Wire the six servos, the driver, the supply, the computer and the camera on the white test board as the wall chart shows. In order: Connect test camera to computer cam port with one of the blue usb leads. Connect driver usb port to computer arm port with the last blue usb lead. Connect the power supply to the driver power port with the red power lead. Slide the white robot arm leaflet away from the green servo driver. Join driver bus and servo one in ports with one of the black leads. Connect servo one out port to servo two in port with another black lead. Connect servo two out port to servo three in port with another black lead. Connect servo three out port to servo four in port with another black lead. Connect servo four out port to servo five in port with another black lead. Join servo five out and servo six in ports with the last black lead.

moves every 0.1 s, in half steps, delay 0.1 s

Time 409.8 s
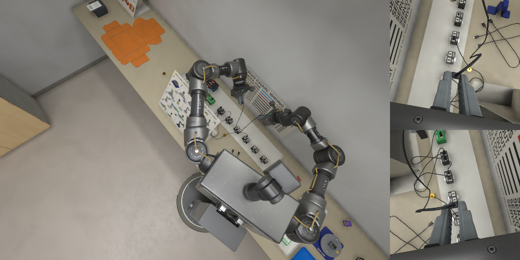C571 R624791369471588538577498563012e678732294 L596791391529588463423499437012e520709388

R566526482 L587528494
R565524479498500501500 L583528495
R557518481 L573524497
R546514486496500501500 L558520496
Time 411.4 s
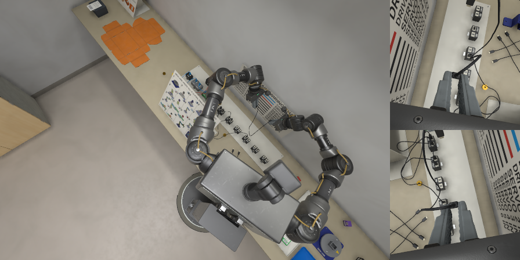C571 R642798364470588536577500563012e689737284 L620799390530588464423500436012e546717384

R500550500509498501500 L500550500
R500582500510498503500 L499582498
R500596500510500503500e500564477 L502596499499500498500
R500608500506500500500 L499608498
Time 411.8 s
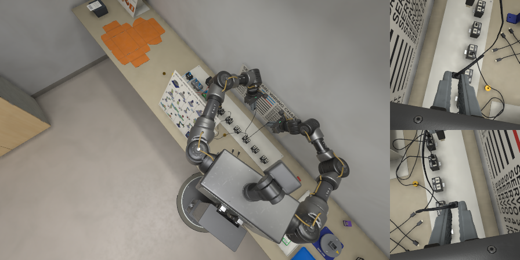C571 R641809364469586540577498564012e689743282 L620810390530588463423499436012e548722383

R500610500 L498610501
R497610499497502499500 L497610499502500499500
R494608496493502498500 L496608495
R482600485491502499500 L481596483503500501500
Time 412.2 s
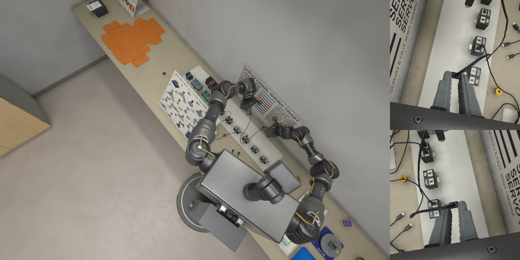C571 R641831364469586541577497564012e686756279 L619832390530588463423500436012e553738380

R466586472491500499500 L464580472503500501500e474540499
R454562461 L453556464
R452540460 L452538462
R460526466 L461522469
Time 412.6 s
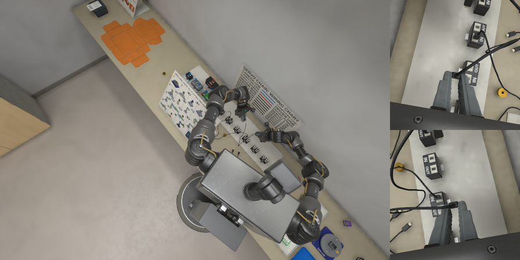C571 R634847358470588536577500564012e679765280 L612847384530588464423500437012e550747378

R475516477 L475516477
R488508490 L489508487
hold
L498500501
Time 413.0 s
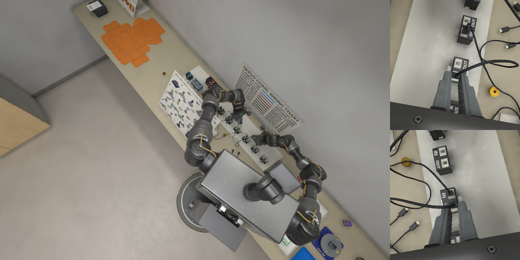C571 R630850354470588537577500564012e678769277 L608850380530588464423500436012e543749380

hold
hold
hold
R497504497 L499504498
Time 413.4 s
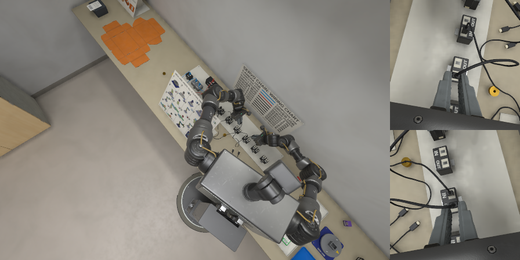C571 R630850354470588536577500564012e678770277 L607850380530588464423500437012e543749380

R494510494 L496510495
R493518492e496506501 L495516493
R494522494 L494520494
R496526495 L496526495
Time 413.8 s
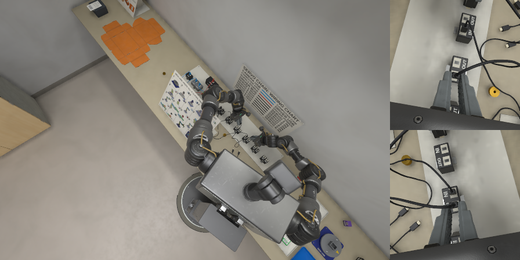C571 R629853353470588536577500564012e678770276 L607853379530588464423500436012e542750380

R496530495 L497528497
R499528498 L499526498
R499522498 L499522498
R499516498 L500516500
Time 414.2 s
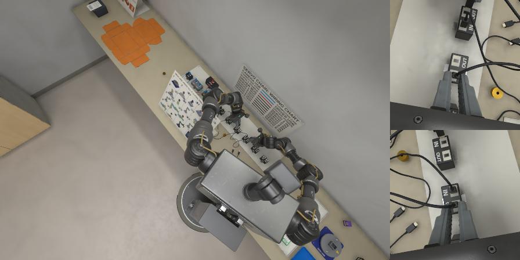C571 R628859353470588536577500564012e676773276 L606858379530588463423500437012e544754378

R497512499 L500512500
R500508500 L500508500
R500506500 L499508498
R500506500 L499506498
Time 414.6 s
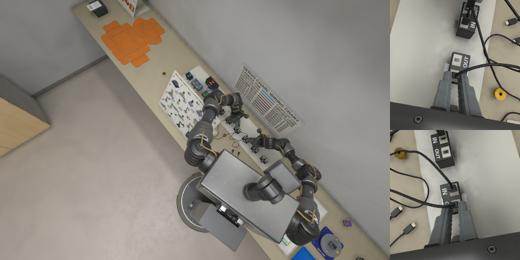C571 R628861352470588536577500564012e674774276 L606860379530588464423500436012e545756377

R500508500 L500508500
R500508500 L501506502
R500508500 L500508500
hold
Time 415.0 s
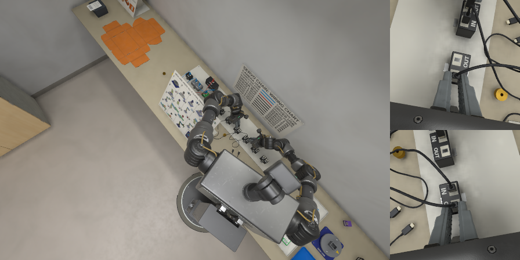C571 R628862352470588537577500564012e674775276 L606862379530588464423500436012e546757376

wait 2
R500510500 L500508500
R500514500 L500510500
R500516500 L500512500
R500514500 L500514500
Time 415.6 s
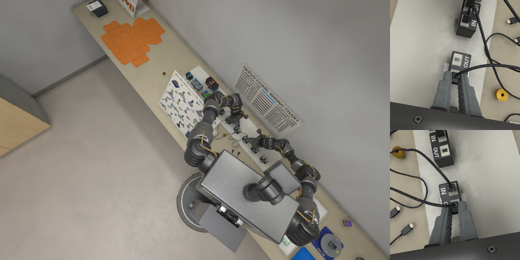C571 R628863352470588537577500564012e674775276 L606862379530588464423500437012e546758376

R500514500 L500514500
R500514500 L500514500
L500512500
R500514500
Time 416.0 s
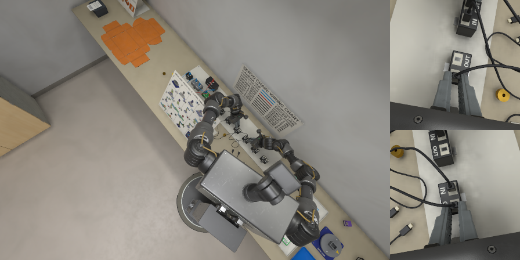C571 R628863352469588537577500564012e673776276 L606863379530588463423500437012e547759375

hold
hold
R500510500 L500508500
R500504500 L500504500500500500500
R499500498500500500500 L500500500
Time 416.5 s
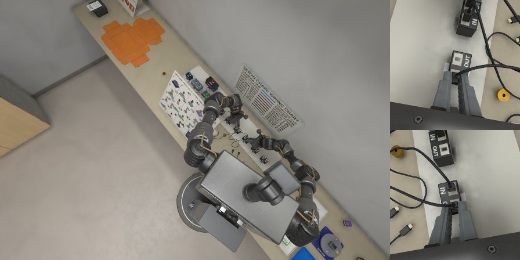C571 R628863352469588537577500564012e673776276 L606863379530588464423500437012e547759375

R499498498 L500496500
hold
hold
hold
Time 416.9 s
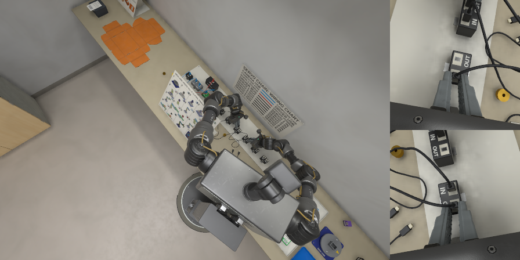C571 R628863352469588537577500564012e674776275 L606863379530588463423500437012e546759375

hold
L500498500
R499500498500500500515 L500500500500500500514
R499502498500500500511 L500500500500500500511
hold
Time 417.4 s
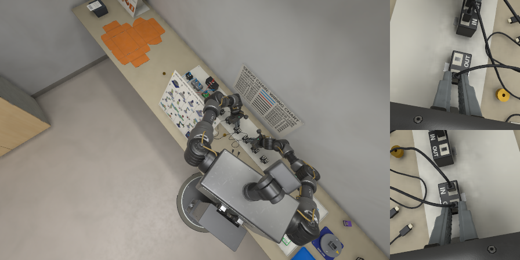C571 R628863352470588537577500564017e674776275 L606863379530588463423500437012e546759375

hold
hold
hold
hold
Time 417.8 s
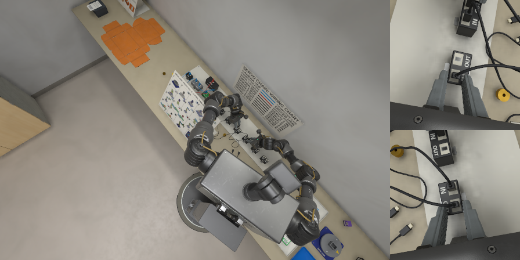C571 R628864352469588537577500564023e673776275 L606863379530588463423500437023e546759375

hold
R502496499
R504476494 L498492501
R510452488502498499500 L497484503
R522428479508494497500e559466476 L495472508
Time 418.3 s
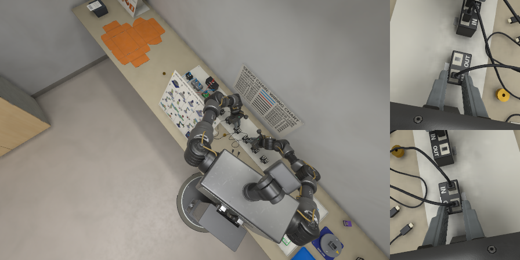C571 R628862352469588537577500564023e675775275 L606863379530588463423500437023e546758375

R534418475513490495500 L493466509
R540426475518484491500 L493462509
R541442479525478487500 L494462506
R540456481527476486500 L492460507
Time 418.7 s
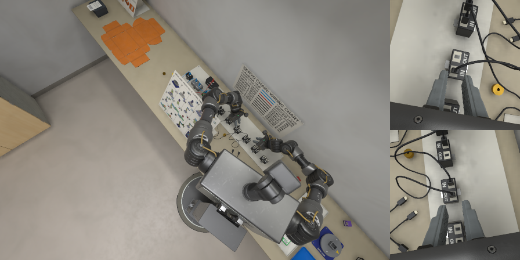C571 R634847347470585542572491568023e688768268 L605857380530588463423500437023e542754379

R541462483528476483500 L491462505
R541464483528478483500 L491462503
R539464484527478482500 L493462498
R539464484527480480500 L492462496501498502500e481468513
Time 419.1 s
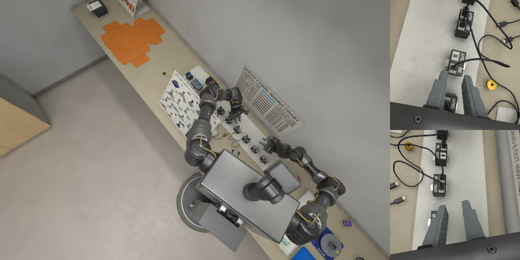C571 R642839344472579554558470575023e697765257 L603849381530588464423500437023e538748382

R539464484529482479500 L494462494e483468512
R539466484528482477500 L493462492
R538468486525482476500 L492462490498498501500
R536468489525484474500 L494462489
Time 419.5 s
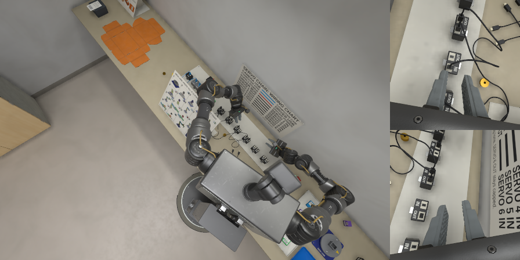C571 R650831341475572565542448574023e704762247 L602841380529589464423500436023e534742384

R535468490525486474500e519486459 L492464490499498503500
R534470488523488470500 L494464489499498503500
R535470490523488468500 L494462489501498502500
R531474491521488469500 L491464488501498502500
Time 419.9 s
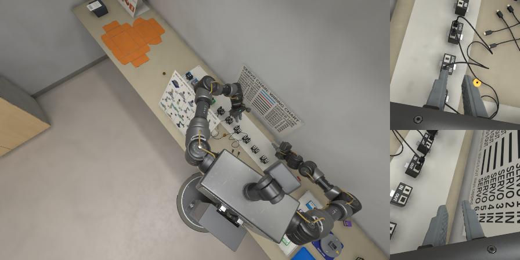C571 R658825338481565574522429567023e708759238 L601833379529589464424499434023e530737386

R530474494520490467540 L492462490501498502540
R528478494517492466540 L492464490499498503540
R525480497517494464540 L493464488499498503540
R523482500515494465534 L493464488501498502540
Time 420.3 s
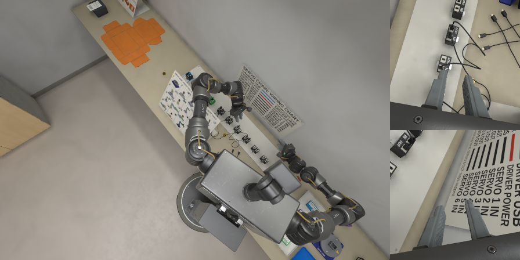C571 R664820337489557581500418558038e709759232 L599826376529589465426498433033e526733387

R520484501512494464500 L491464488501498502500
R518486502510496462500 L491464488500498500500
R514490503507498461500 L491464486498498501500e487474505
R512494509505498460500e490514514 L491464486499496503500
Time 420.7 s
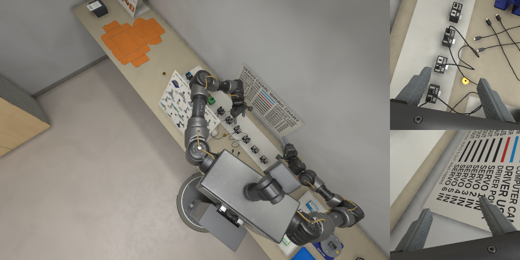C571 R668816337500551586476417550072e709761229 L598819374528590466427497432073e522729388

R508498510503498461500e488516519 L491464486
R507500512501500461500e484520525 L490466484501498502500
R501506515496500461500 L488468483501498502500
R499506520494500460500 L489466483501496502500
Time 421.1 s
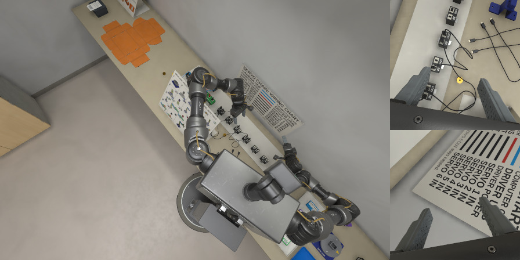C571 R670816339512548587453425548072e707764233 L596812371528590467428496431073e519724388

R495510521492502460500 L487468481501496502500
R491514522489502464500 L486472479503496501500
R489516523487500464500 L486474479503496501500
R488518526483500464500 L485478478503496501500
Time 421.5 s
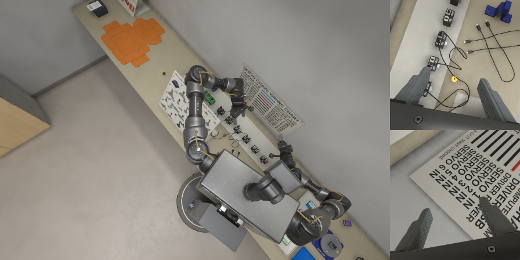C571 R669818343526547584436443551072e701769241 L593805367528591469430497428073e516720388

R484522527481500464500 L483484476503496501500
R481524530478500468500 L482488475503496501500
R480526533476498468500 L482492475502496499500
R480528533473498472500 L483498472502494499500
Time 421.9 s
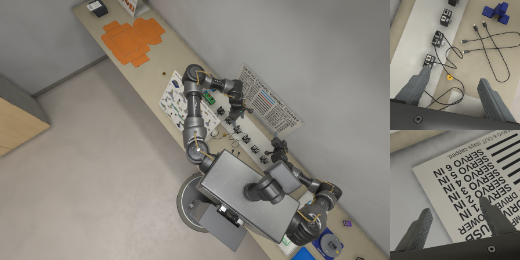C571 R666822348537550578424468557072e695771254 L590801363528592471433498426073e512718388

R477528532473496473500 L483502472502494499500
R480524526475496479500 L485504476502496499500
R484518521479496484500 L487504481502498499500
R491510512488498491500 L493502488
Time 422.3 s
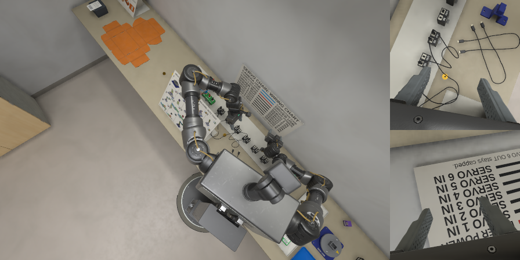C571 R662828355546556569419493558072e687774263 L587801357530592474435499424073e509719388

hold
R500500500500500500500
hold
L500500500
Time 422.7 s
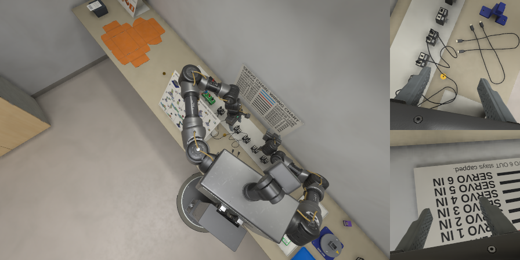C571 R661829356547557567418500558072e684776264 L586802356530592475436500423073e508719388

B497500500
B486500500
B471500501
B456499507
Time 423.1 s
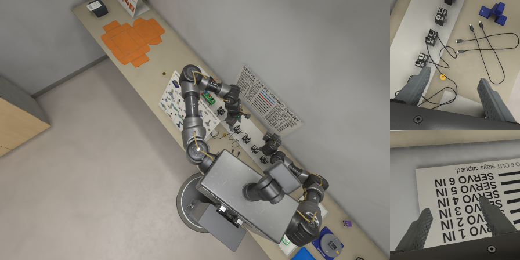C571 R661830354548558566419500559072e683776261 L586802355529592474435499424073e508719386

B446499511
R490490489 B440498509
B439498507
B443498506
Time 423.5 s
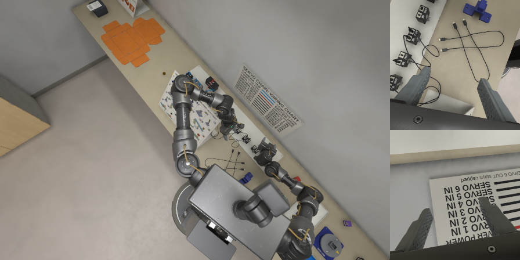C571 R649829337548557566419500559072e671776245 L573802337530592474435500424073e496719370

B452498503
B465498502
B479498501
B493498504
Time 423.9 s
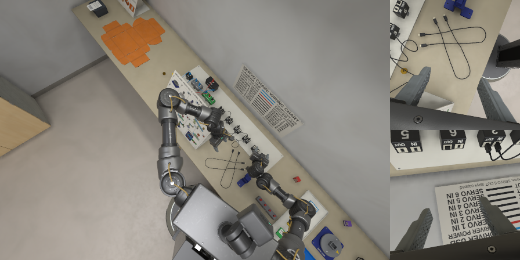C571 R635829321547557567418500558072e659776230 L560802321530592475436500423073e482719353

B500498516
B501498534
R499502504 L499502503 B500498551
R491496499 L490498497 B499498561
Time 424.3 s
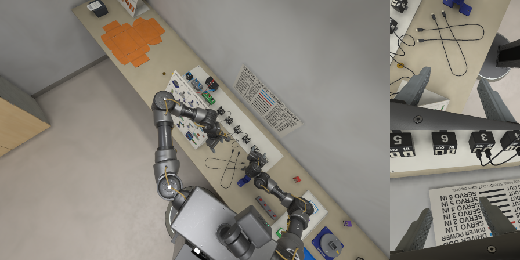C571 R630830325544558569416500554072e656776234 L554802321531592476439499420073e474719349

R489494498 L490498495502498499500 B499498562
L495498498 B499498555
L504500501500500500500 B500498542
R509504501 B500498523
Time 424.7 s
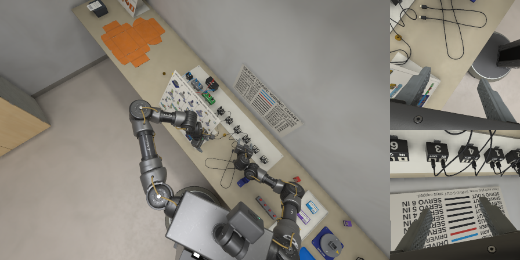C571 R605829339532557576408500539072e649776255 L532802322535592482455500411073e450719336

R510502498
L506500498
hold
hold
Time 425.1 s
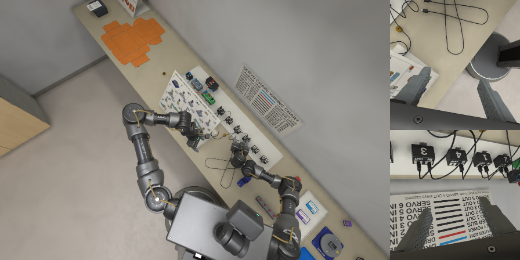C571 R601829342528557577406500535072e647776259 L529802322536592483458500409073e445720332

hold
hold
hold
hold
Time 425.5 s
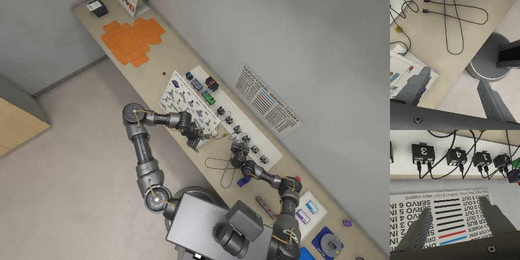C571 R601829342528557577406500535072e647776259 L529802322536592483458500409073e445720333

hold
hold
R496520489499498503500 B500500500
R492542477497498503500
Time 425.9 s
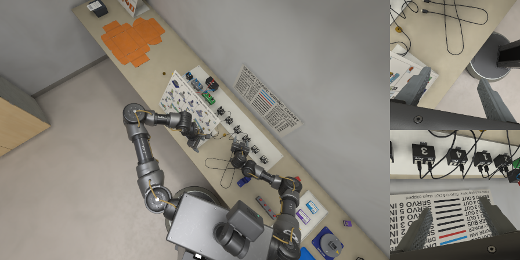C571 R601829342528557577406500535072e647776259 L529802322535592483458500409073e445720333

R487568464495498504500
R483578459495498504500
R483588453
R484586455500500500500
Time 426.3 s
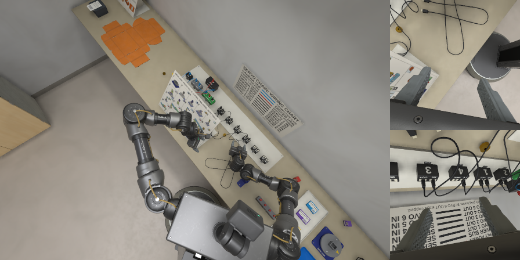C571 R599841336526560576406498533072e646779257 L529802322535592483458500409073e445720333

R486574461503502497500
R488562466502502495500
R491544476503502497500
R494530483503502497500
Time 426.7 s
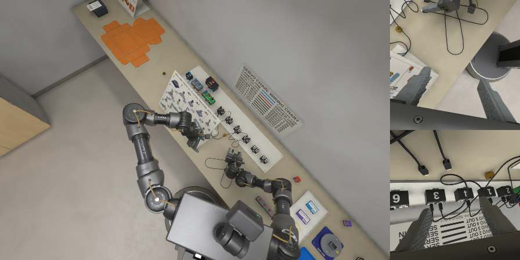C571 R596856328527559576406499534072e638783258 L529802322535592483458500409073e445720333

R499514492
R499506496
hold
hold
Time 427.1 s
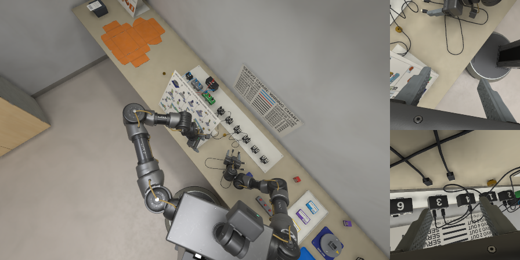C571 R595860326529557577406500535072e635785258 L529802322535592483458500409073e445720333

hold
R503508509500500500460
R507518519500500500460
R510526526500498500460
R510530528500498500465
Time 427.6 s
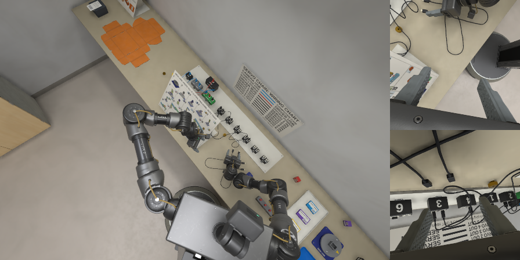C571 R596862327529557577406500535065e634786257 L529802322535592483458500409073e445720333

R509534524
R507536519
R505534513501498502500
R503532509
